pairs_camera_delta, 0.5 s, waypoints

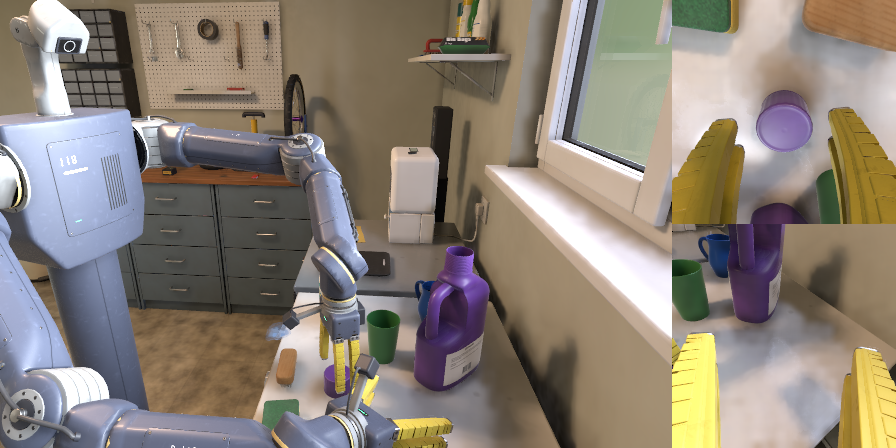R 114 294 671, 66 8 75, 71 25 -66, 110. L 5 294 842, 0 93 36, -31 -34 89, 80. Camera 620, 0 -93 -36

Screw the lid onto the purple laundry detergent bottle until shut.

R: position x=+0 y=+0 z=+0 | L: position x=+0 y=+26 z=+10 rotation rx=+0.1 ry=+0.1 rz=-0.4 grip=-41
